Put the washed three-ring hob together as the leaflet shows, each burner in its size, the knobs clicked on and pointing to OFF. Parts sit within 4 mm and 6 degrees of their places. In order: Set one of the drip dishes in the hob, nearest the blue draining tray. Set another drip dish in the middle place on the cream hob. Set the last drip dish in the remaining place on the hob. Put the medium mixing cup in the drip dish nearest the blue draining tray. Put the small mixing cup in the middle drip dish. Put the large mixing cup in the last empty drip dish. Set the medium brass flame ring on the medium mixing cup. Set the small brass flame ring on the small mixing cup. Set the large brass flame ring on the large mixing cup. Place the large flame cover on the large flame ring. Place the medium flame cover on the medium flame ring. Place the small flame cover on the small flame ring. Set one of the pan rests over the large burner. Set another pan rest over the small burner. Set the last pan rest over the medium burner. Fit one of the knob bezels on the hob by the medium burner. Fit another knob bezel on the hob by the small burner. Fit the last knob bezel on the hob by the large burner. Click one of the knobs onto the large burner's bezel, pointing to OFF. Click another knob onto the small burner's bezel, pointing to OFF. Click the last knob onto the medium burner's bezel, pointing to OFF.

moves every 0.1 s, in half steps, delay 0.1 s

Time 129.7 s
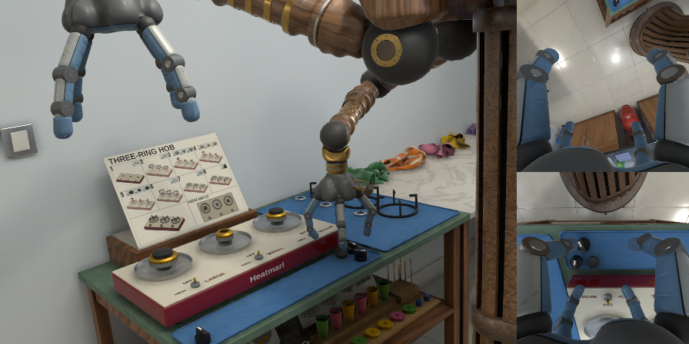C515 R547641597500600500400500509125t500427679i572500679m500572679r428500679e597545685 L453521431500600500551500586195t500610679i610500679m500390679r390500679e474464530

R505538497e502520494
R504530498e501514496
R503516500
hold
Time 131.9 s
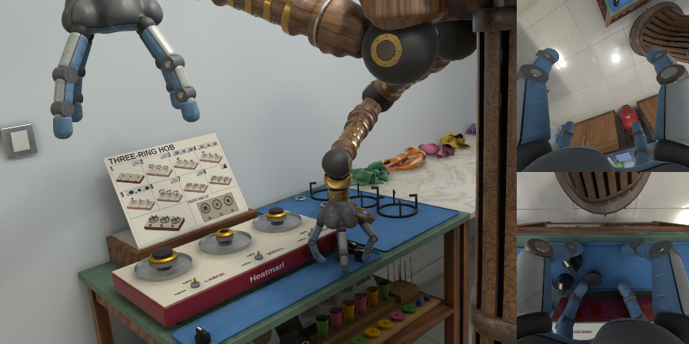C515 R547659595500600500400500510099t500439678i557500677m500558678r442500677e597557680 L453521431500600500551500586195t500610679i610500679m500390679r390500679e474464530

R499498494
R499498494t500498501i506500502m500505502r495500502
R499500494t500501500i501500501
R499500494t500503500i498500500m500497500r502500500
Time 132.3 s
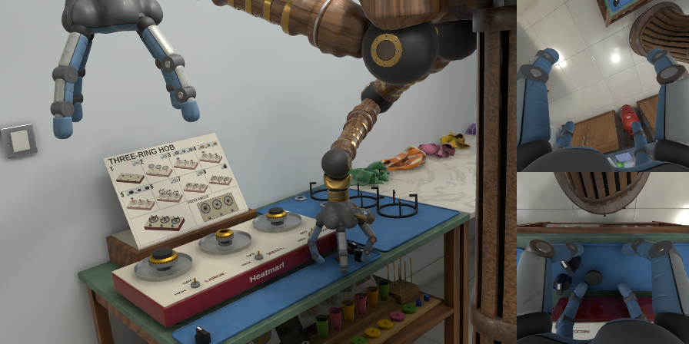C515 R546659594500600500400500509101t500439679i560500679m500560679r439500679e596557680 L453521431500600500551500586195t500610679i610500679m500390679r390500679e474464530

R501500496i498500500r503500500
R499500494t500506499i493500499m500492499r508500499
R499500494t500509498i488500498m500487497r513500497
R499500494
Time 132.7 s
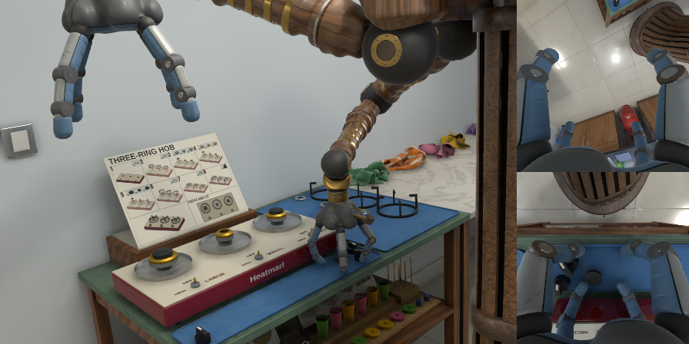C515 R546659593500600500400500509091t500444678i555500678m500555679r444500678e595558679 L453521431500600500551500586195t500610679i610500679m500390679r390500679e474464530

R501498498t500509498i487500497m500487497r513500497
Rt500498502i502500502m500503502r497500502
R502500501t500501502i502500503m500503503r498500503
R502502501t500498501i502500502m500502502r498500502
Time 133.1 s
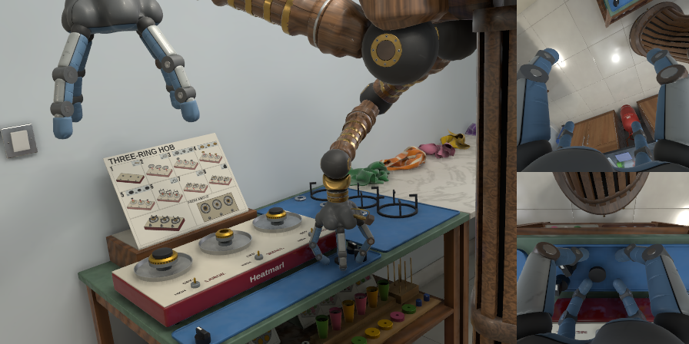C515 R545659592500600500400500509075t500450678i546500677m500546677r453500677e595558679 L453521431500600500551500586195t500610679i610500679m500390679r390500679e474464530

Rt500505499i493500499m500493499r507500499
R502500501t500504500i496500500m500496500r503500500
R502500504i497500501m500497501r503500501
R502500504t500503501i497500501m500498501r502500501
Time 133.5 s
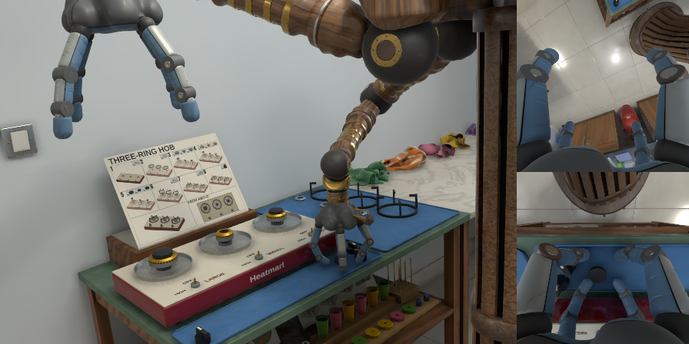C515 R545659593500600500400500509070t500454678i543500678m500543678r455500678e595558679 L453521431500600500551500586195t500610679i610500679m500390679r390500679e474464530

R502500504t500504500m500497500r504500500
R502500504t500505500i494500500m500495500r505500500
R503500505t500505500m500496500r505500500e499490504
R503500505t500504500
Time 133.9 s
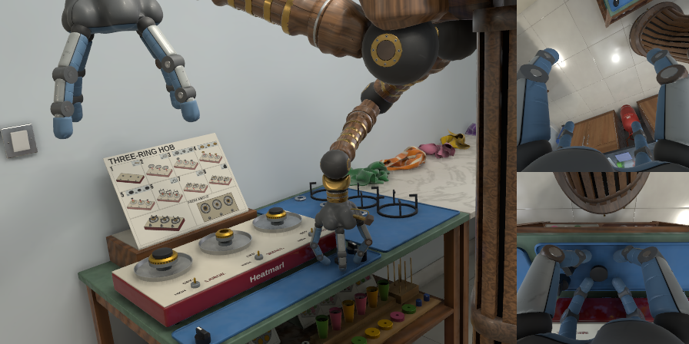C515 R545660594500600500400500509062t500458679i540500679m500540679r459500679e595558679 L453521431500600500551500586195t500610679i610500679m500390679r390500679e474464530

Ri496500499m500497499r503500499
R502498501t500505498i491500497m500491497r508500497
Rt500501500i498500500m500498500r502500500
Rt500503499i496500498m500495499r505500499
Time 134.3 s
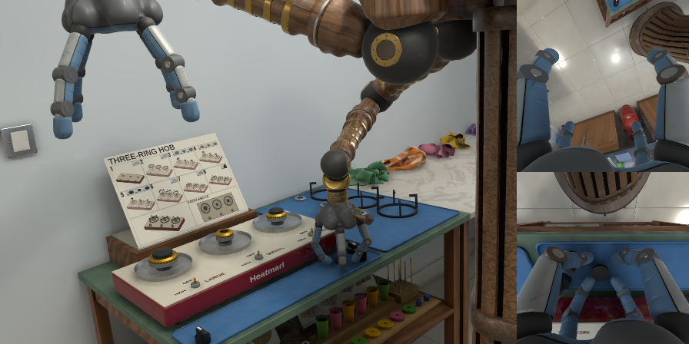C515 R546660595500600500400500509051t500463678i533500678m500534677r465500677e595556680 L453521431500600500551500586195t500610679i610500679m500390679r390500679e474464530

Rt500499502i505500502m500504502r497500502
R500500500t500499501i505500501
R496498507
R494496513t500503500i498500500m500498500r502500500
R495498512t500509500i491500500m500491500r508500500
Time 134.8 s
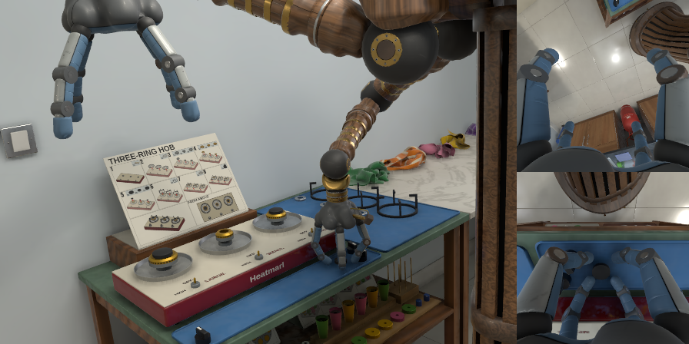C515 R545659595500600500400500509054t500463679i537500679m500537679r463500679e595556680 L453521431500600500551500586195t500610679i610500679m500390679r390500679e474464530

R501502506t500512500i488500500m500488500r512500500
Rt500513500i488500500m500488500r512500500
Rt500502499i497500499m500497499r503500499
Rt500505497i493500496m500493496r507500496
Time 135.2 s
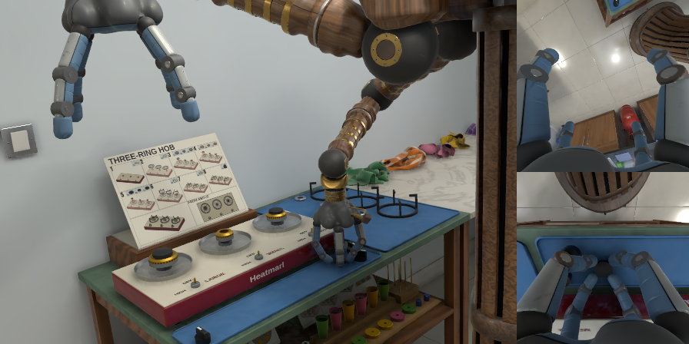C515 R544660597500600500400500510033t500474679i527500679m500527679r473500679e596555680 L453521431500600500551500586195t500610679i610500679m500390679r390500679e474464530

R501500498t500508495i488500493m500487493r511500493
Rt500510495i486500493m500485493r513500493
hold
Rm500487494r512500495
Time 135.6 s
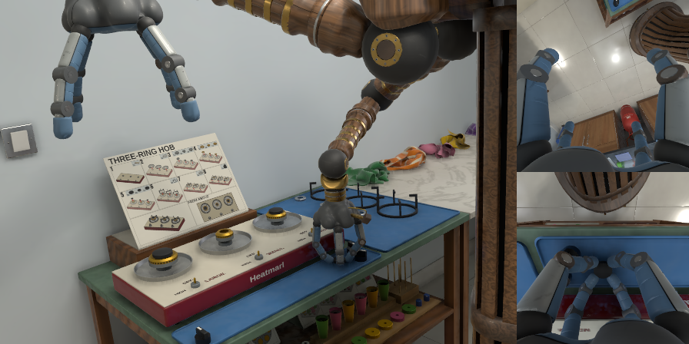C515 R544660597500600500400500509030t500475678i525500678m500525678r475500677e596555680 L453521431500600500551500586195t500610679i610500679m500390679r390500679e474464530

hold
hold
R500474500
R496448502
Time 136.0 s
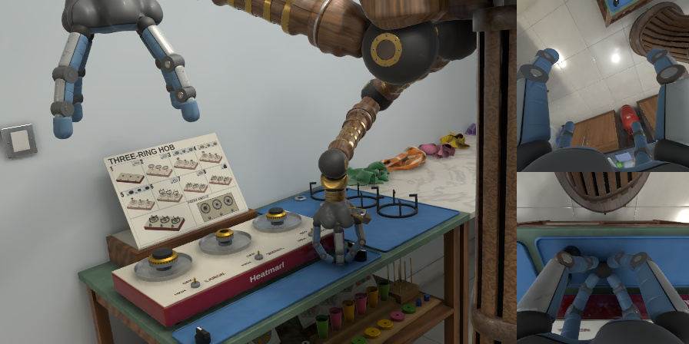C515 R544660597500600500400500509030t500475678i525499678m500525678r475500678e596555680 L453521431500600500551500586195t500610679i610500679m500390679r390500679e474464530

R480430502
R462422505e471456510
R443426510e461452507
R427440513e456462500
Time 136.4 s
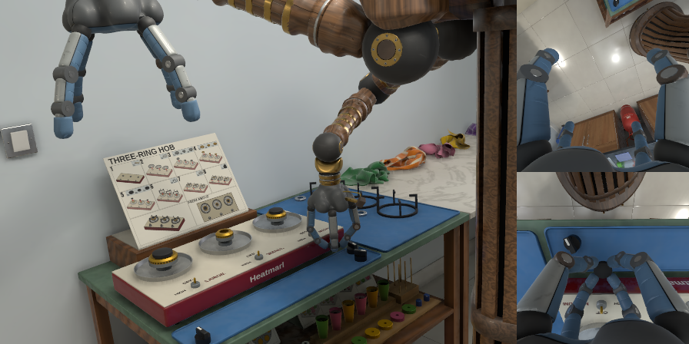C515 R540646598500600500400500510030t500475678i525499678m500525678r475500678e593548683 L453521431500600500551500586195t500610679i610500679m500390679r390500679e474464530

R413458514e451472494
R406472516e448478488
R402478518e447480485
R401478517e447482483
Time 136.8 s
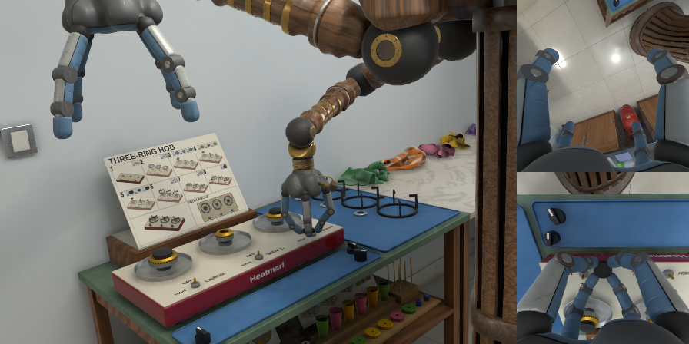C515 R521636601501600500400501509030t500475678i525499678m500525678r475500678e583541681 L453521431500600500551500586195t500610679i610500679m500390679r390500679e474465531

R401478517e447484480
R401480517e448486478
R402480518e449492474
R402480518e446488471
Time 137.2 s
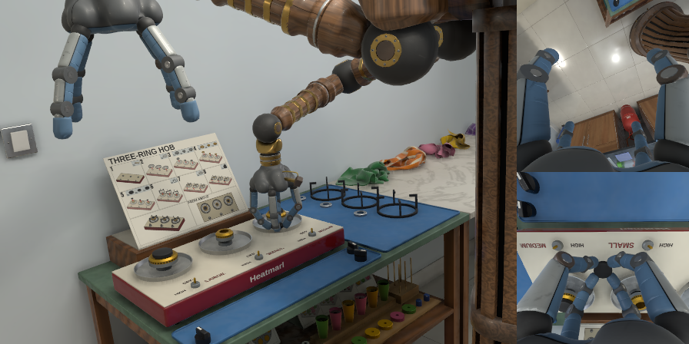C515 R499631605501600500400501509030t500475678i525499678m500525678r475500678e571537677 L453521430500600500551500586195t500610679i610500679m500390679r390500679e474464530

R402480518e446488468
R402480518e445488466
R405486518e446494461
R414494517e448498460
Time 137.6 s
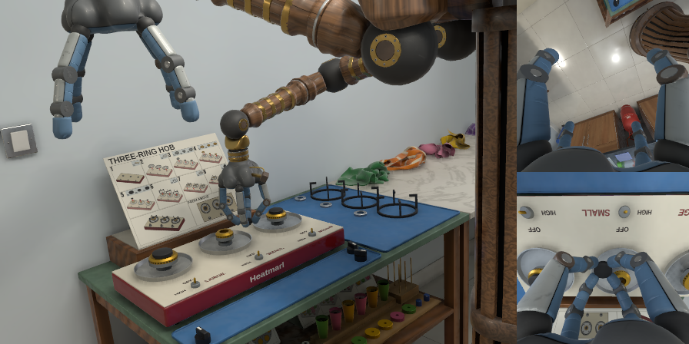C515 R477627609501600500400501509030t500475678i525499678m500525678r475500678e558534670 L453521430500600500551500586195t500610679i610500679m500390679r390500679e474464530

R439510512
R467522506
R490518502
hold
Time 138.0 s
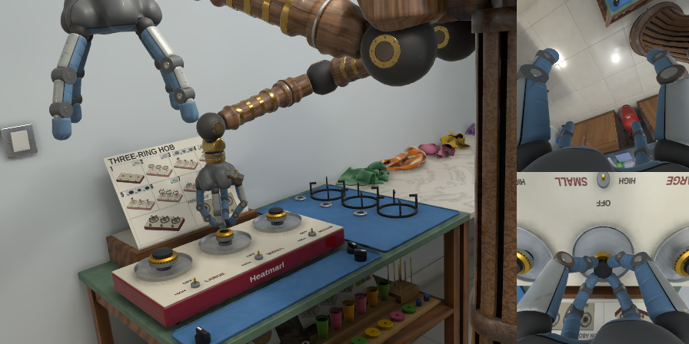C515 R462629612501600500400501509030t500475678i525499678m500525678r475500678e550535663 L453521430500600500551500586195t500610679i610500679m500390679r390500679e474464530

hold
R504498501500498503500
R502498501
hold
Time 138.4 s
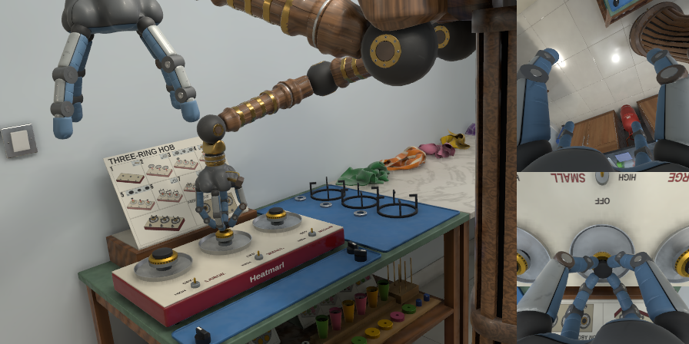C515 R462630612500600500400500509030t500475678i525499678m500525678r475500678e550536663 L453521430500600500551500586195t500610679i610500679m500390679r390500679e474464530

hold
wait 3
R506498502
hold
hold
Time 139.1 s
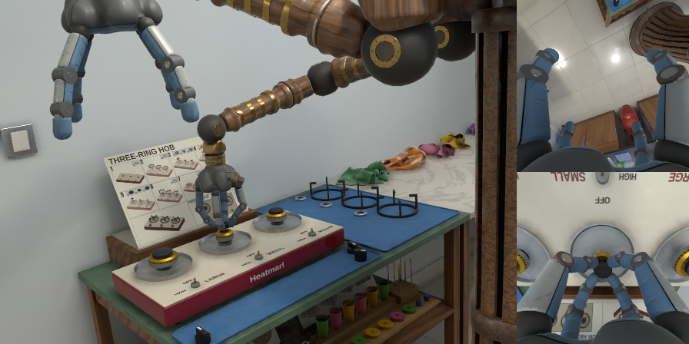C515 R462630612500600500400500509030t500475678i525499678m500525678r475500678e551536663 L453521430500600500551500586195t500610679i610500679m500390679r390500679e474464530

hold
R503502503
R505506504
R504508501
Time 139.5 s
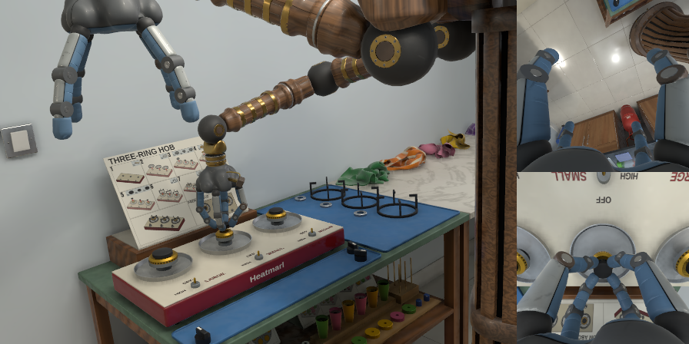C515 R462631612500600500400500509030t500475678i525499678m500525678r475500678e551536663 L453521430500600500551500586195t500610679i610500679m500390679r390500679e474464530

R503508500
R503508500
R503506500
R503504500
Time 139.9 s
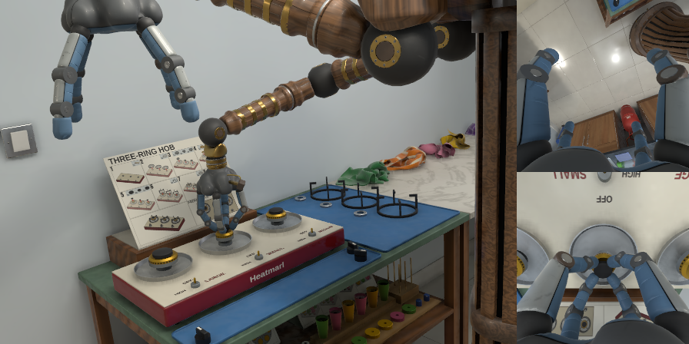C515 R462633613500600500400500509030t500475678i525499678m500525678r475500678e551537663 L453521430500600500551500586195t500610679i610500679m500390679r390500679e474464530

Ri488501495
hold
hold
hold
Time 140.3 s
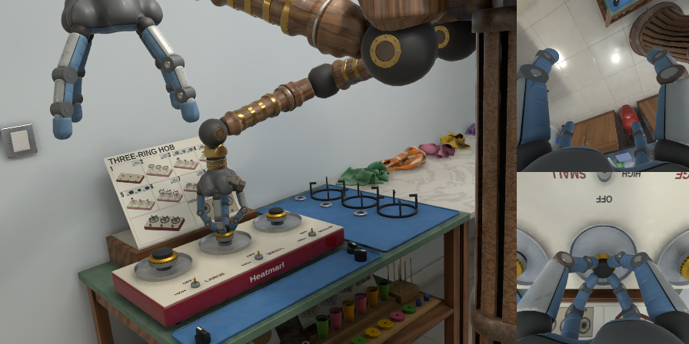C515 R462633612499600500400499509030t500475678i525500678m500525678r475500678e551538663 L453521430500600500551500586195t500610679i610500679m500390679r390500679e474464530

R503496500t500505498i494500497m500493497r506500497
R503494500t500501500i499500500m500499500r501500500
Rt500499500i501500500m500501500r499500500
Rt500498500i502500500m500502500r498500500
Rt500498499i502500499m500502499r498500499
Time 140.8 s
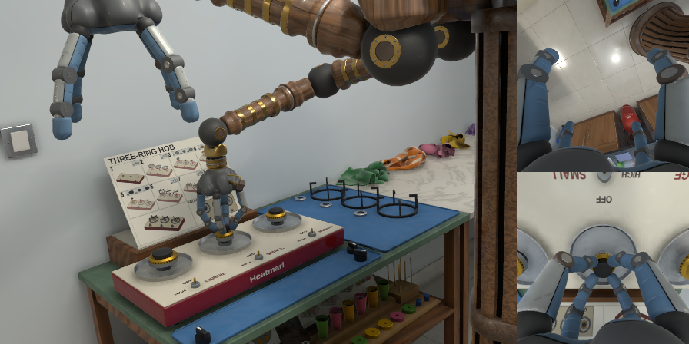C515 R462633612500600500400500509033t500474679i527500679m500527679r474500678e551538663 L453521430500600500551500586195t500610679i610500679m500390679r390500679e474464530

Rt500497499i503500499m500502499r497500499
Rm500503500r497500500
Rt500497501i503500501r497500501
R503496503t500495501i504500501m500505501r495500501
R508480506t500490501i510500501m500510501r490500501
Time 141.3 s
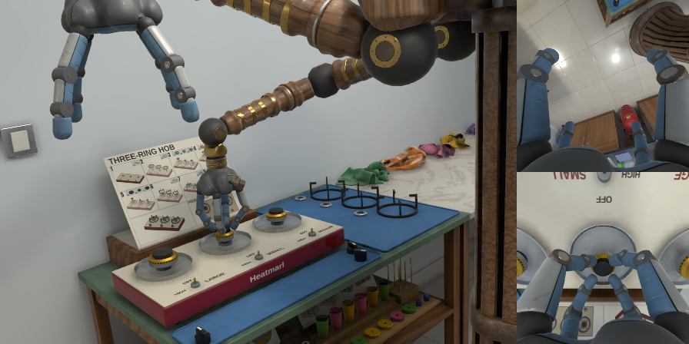C515 R462633612500600500400500509039t500470678i530500678m500530678r470500678e551538663 L453521430500600500551500586195t500610679i610500679m500390679r390500679e474464530

R515464513t500486501i514500501m500515501r485500501e507476514
R534462528t500483500i518500500m500518500r482500500
R551470545t500482500i519500500m500519500r481500500
R564484558t500482500i519500500m500519500r481500500
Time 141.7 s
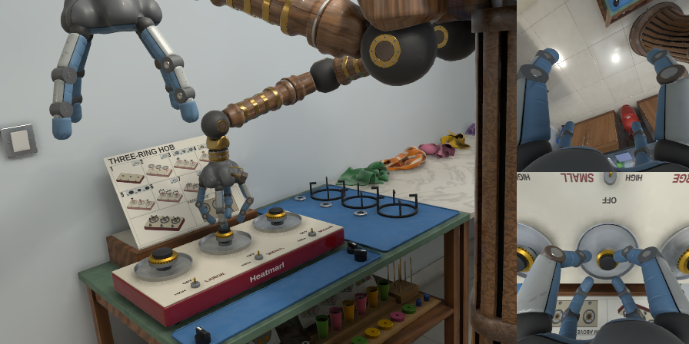C515 R465627616499600500400499509067t500456679i543500679m500543679r457500679e555533667 L453521430500600500551500586195t500610679i610500679m500390679r390500679e474464530

R570494565t500482500i519500500m500519500r481500500e564494545
R572498567t500482500i519500500m500519500r481500500e568492543
R570496565t500482500i519500500m500519500r481500500e571494540
R572498564500502497500t500482500i519500500m500519500r481500500e573496537
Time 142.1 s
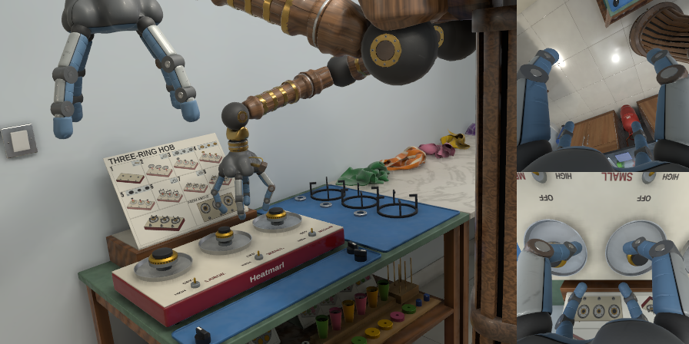C515 R480625629499600500400499509112t500433679i565500679m500566679r435500679e570532678 L453521431500600500551500586195t500610679i610500679m500390679r390500679e474464530

R572500564t500485500i516500500m500516500r484500500e571494533
R570498563e574494530
R570498563e572494526
R570500565e576492524
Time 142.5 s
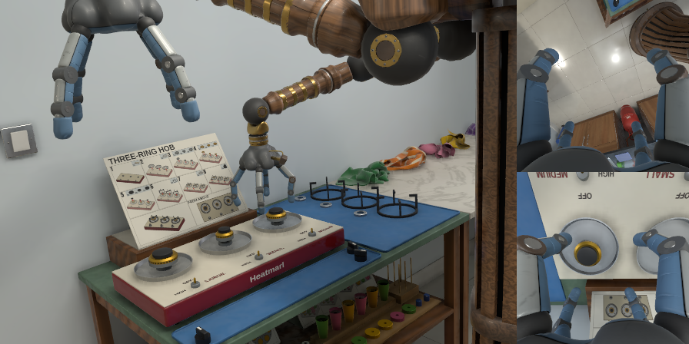C515 R495624643499600500400499509152t500414679i585500679m500585679r415500679e588530686 L453521431500600500551500586195t500610679i610500679m500390679r390500679e474464530

R569500567e574492520
R566502567e573492516
R564506568e568494512
R560508572e563496508
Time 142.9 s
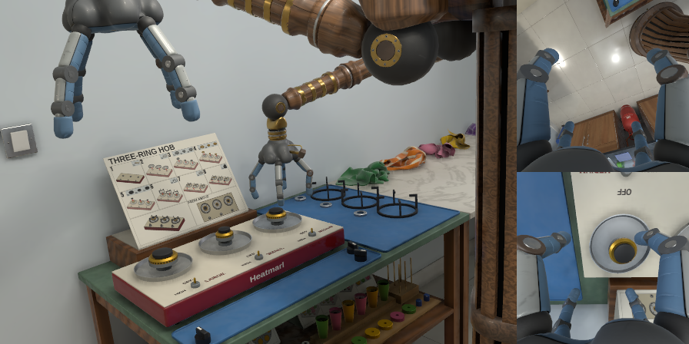C515 R510625658499600500400499509154t500413679i587500679m500587679r413500679e606528691 L453520431500600500551500586195t500610679i610500679m500390679r390500679e474464530

R556508574e560496505
R553510577e554496503
R550510577e553498502
R546510579e544500500
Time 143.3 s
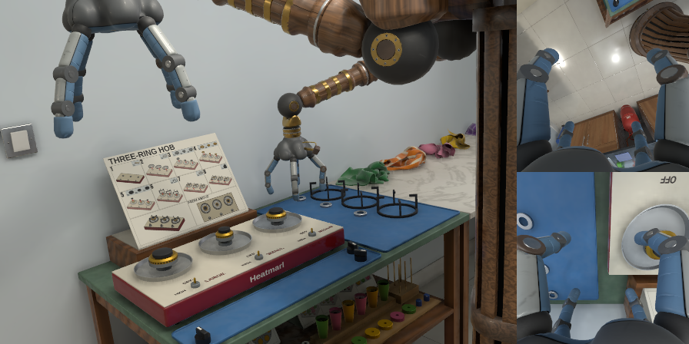C515 R522627675500600500400500509154t500413679i587500679m500587679r413500679e621527692 L453520431500600500551500586195t500610679i610500679m500390679r390500679e474464530

R545510581e537498499
R542510584e533498498
R541508583e528504497
R538508583e520504498
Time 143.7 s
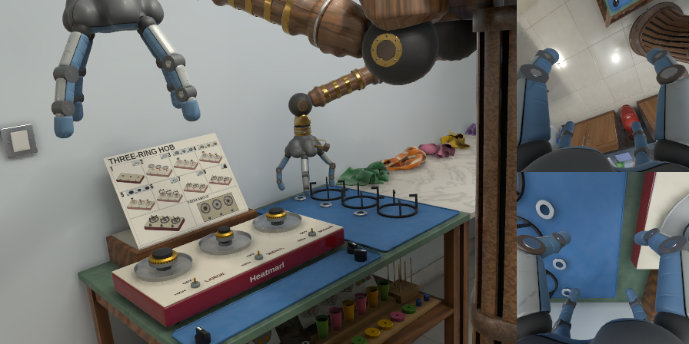C515 R532630693500600500400500509154t500413679i587500679m500587679r413500679e632526692 L453520431500600500551500586195t500610679i610500679m500390679r390500679e474464530

R537510584e514504499
R534510585e510506498
R534510585e501510498
R533510586e498508499
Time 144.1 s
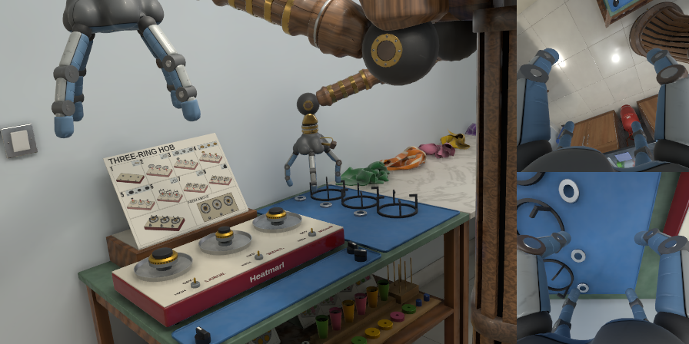C515 R540633712500600499400500509154t500413679i587500679m500587679r413500679e637527692 L453520431500600500551500586195t500610679i610500679m500390679r390500679e474464530

R532510583e496510499
R532508583e490512500
R534508585e484512500
R534508585e476516501
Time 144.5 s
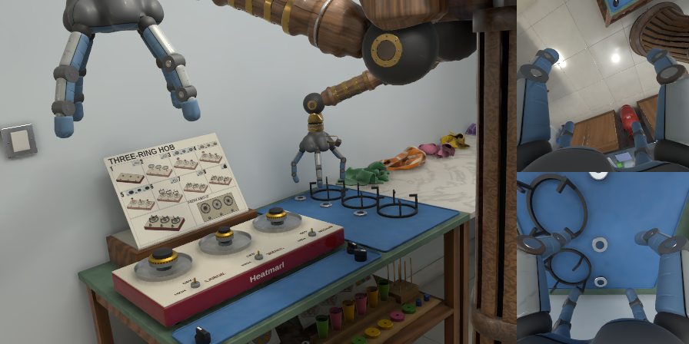C515 R547635732500600499400500509154t500413679i587500679m500587679r413500679e637529691 L453520431500600500551500586195t500610679i610500679m500390679r390500679e474465530

R532510583e472518500
R531512579e466518501
R527514574e458520501
R521516556
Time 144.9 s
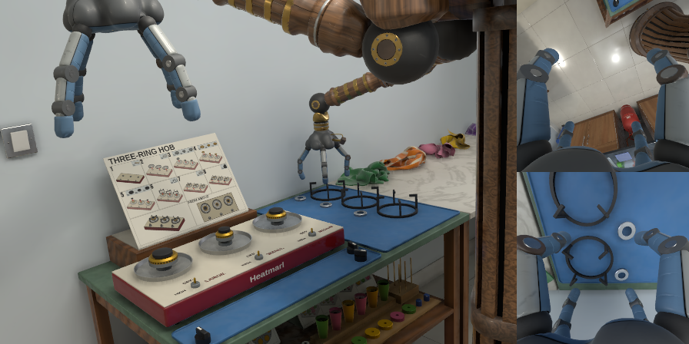C515 R554638751500600499400500509154t500413679i587500679m500587679r413500679e633532691 L453520431500600500551500586195t500610679i610500679m500390679r390500679e474464530

R515518533503500500500
R508512512
R502502501
hold
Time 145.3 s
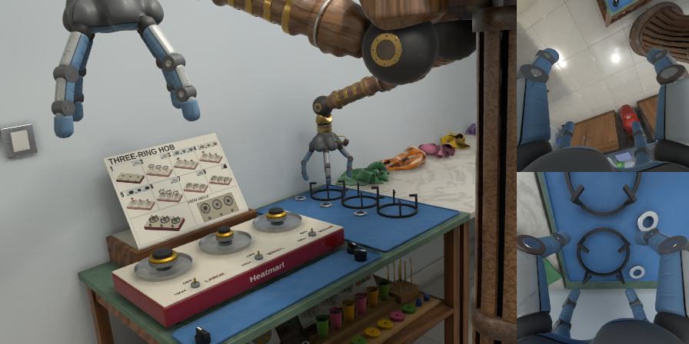C515 R558642760500600499400500509154t500413679i587500679m500587679r413500679e628536691 L453520431500600500551500586195t500610679i610500679m500390679r390500679e474464530

hold
hold
hold
hold
R498496496
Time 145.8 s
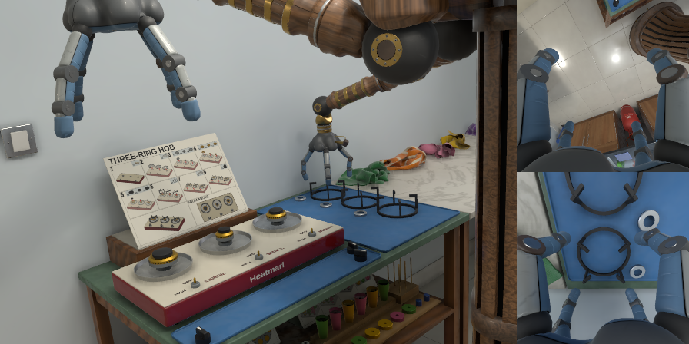C515 R558642760500600500400500509154t500413679i587500679m500587679r413500679e628536691 L453520431500600500551500586195t500610679i610500679m500390679r390500679e474464530

hold
R499496494
hold
R500496497
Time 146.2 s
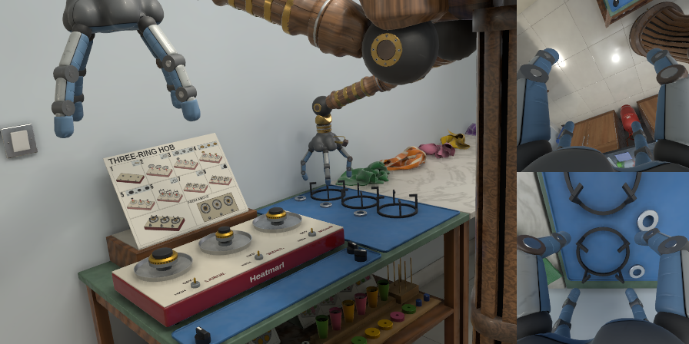C515 R557642760500600500400500509154t500413679i587500679m500587679r413500679e628536691 L453520431500600500551500586195t500610679i610500679m500390679r390500679e474464530

hold
R500506497
R498524499
R497538500t500509500i495500500m500496500r505500500
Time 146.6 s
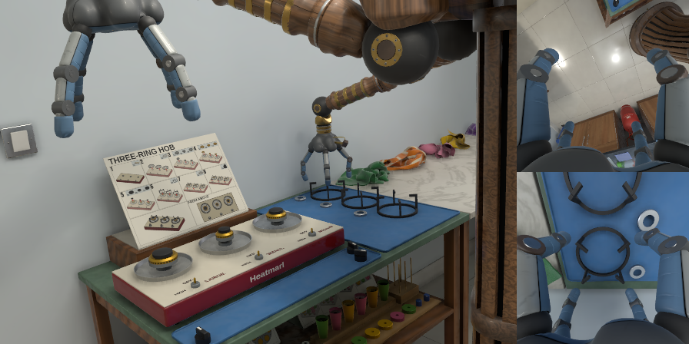C515 R557644760500600500400500509154t500413679i587500679m500587679r413500679e627536691 L453520431500600500551500586195t500610679i610500679m500390679r390500679e474464530

R497542500i490500500m500491500r510500500
R498532499t500507500i490500500m500489500r511500500
Rt500496500i495500500m500496500r505500500
R503500497t500497500
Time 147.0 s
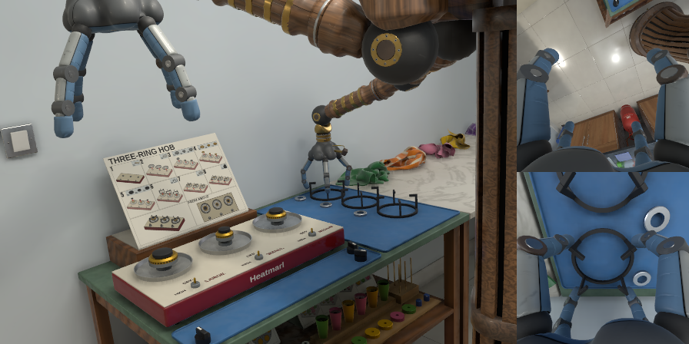C515 R556652761500600499400500509141t500419679i580500679m500580679r420500679e623542689 L453520431500600500551500586195t500610679i610500679m500390679r390500679e474464530

Rt500504500i490501500m500492500r510500500
R503498497t500511500i482500500m500483500r518500500
Rt500512500i480500499m500481499r521500499
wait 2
R499474489e503482505
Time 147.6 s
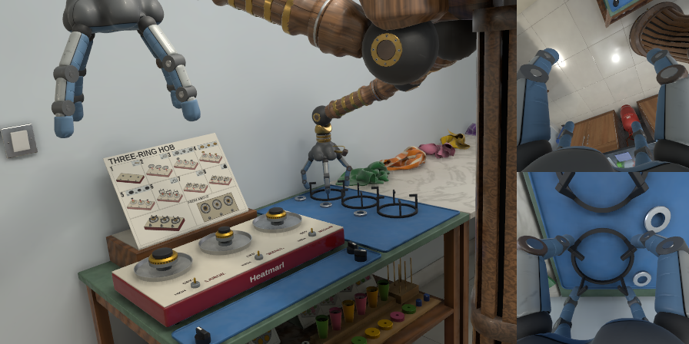C515 R557652761500600500400500509139t500420679i579499679m500578679r421499679e623542689 L453520431500600500551500586195t500610679i610500679m500390679r390500679e474464530

R493448476r520501499e518466510
R481430454i481501499e531458510
R472426430e531456510
R466434415e525460507
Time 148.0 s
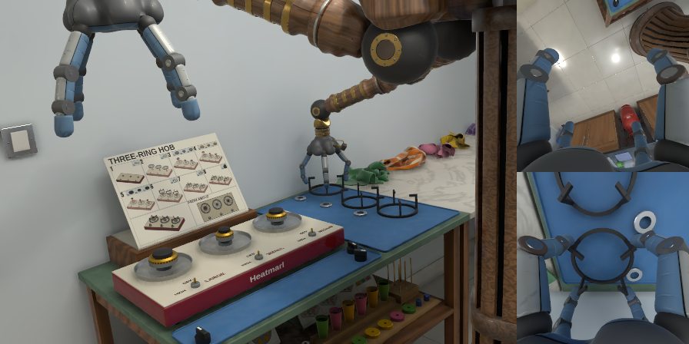C515 R555643756500600500400500509139t500420679i579499679m500578679r421499679e629535691 L453520431500600500551500586195t500610679i610500679m500390679r390500679e474464530

R461444409e513466506
R458458403e505474504
R456464402e497482503
R457470400e493488502
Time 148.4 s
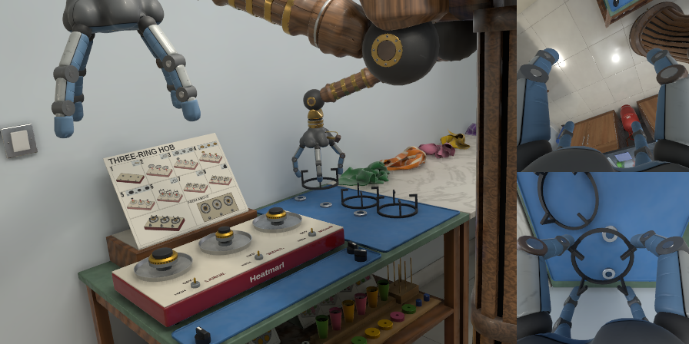C515 R546632737500600501400500509139t500420679i579499679m500578679r421499679e635527692 L453520431500600500551500586195t500610679i610500679m500390679r390500679e474464530

R459472399e485490503
R456472396e476488504
R456474396e471488504
R457474398e466494503
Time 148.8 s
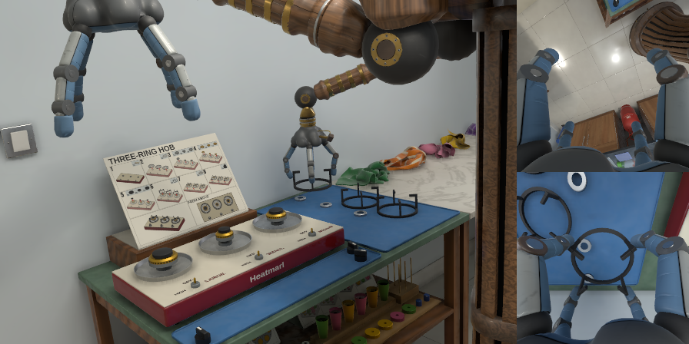C515 R537626715500600501400500510139t500420679i579499679m500578679r421499679e634523692 L453520431500600500551500586195t500610679i610500679m500390679r390500679e474464530

R456474399e462498502
R456474399e456494503
R457474398e449494502
R457472398e448496501
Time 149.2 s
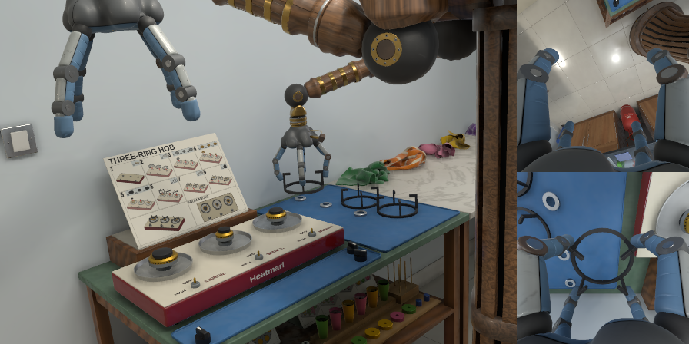C515 R527621693500600501400500510139t500420679i579499679m500578679r421499679e628521693 L453520431500600500551500586195t500610679i610500679m500390679r390500679e474464530

R457474400e446498500
R455478401e433502497
R452482401e427502494
R449486401e418510490
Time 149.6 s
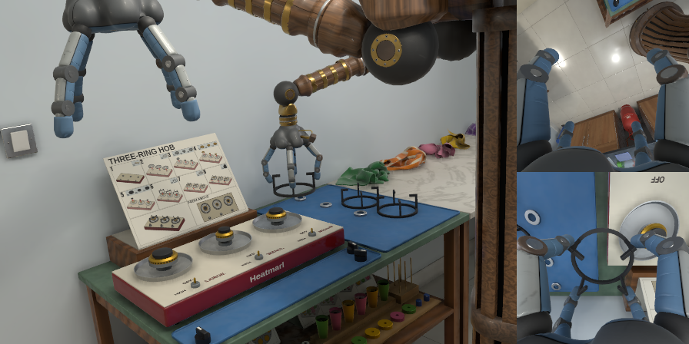C515 R517617671500600500400500510139t500420679i579499679m500578679r421499679e616519693 L453520431500600500551500586195t500610679i610500679m500390679r390500679e474464530

R444492405e413512486
R440496407e407512481
R436496411e404512475
R430496415i481502499e405516471
